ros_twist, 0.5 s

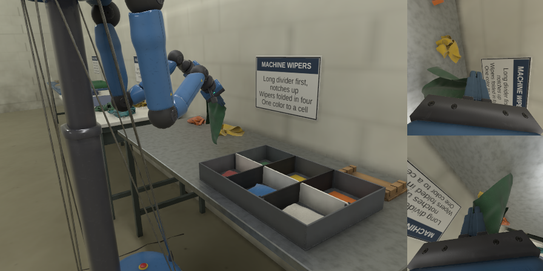R 522 36 255, 69 28 -67, -72 40 -57, 2. L 552 214 341, 81 14 -56, 58 -30 76, 2. Base. Camera -281 -1105 512, 50 82 -29, 85 -53 -5

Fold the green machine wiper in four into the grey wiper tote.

right_twist: {linear: {x: 0.058, y: -0.036, z: 0.071}, angular: {x: -0.57, y: -0.09, z: 0.18}}
right_gripper: {position: 0.000}
left_twist: {linear: {x: 0.018, y: 0.013, z: -0.044}, angular: {x: -0.23, y: 0.13, z: 0.35}}
left_gripper: {position: 0.000}
cmd_vel: {linear: {x: 0.000, y: 0.000}, angular: {z: 0.000}}
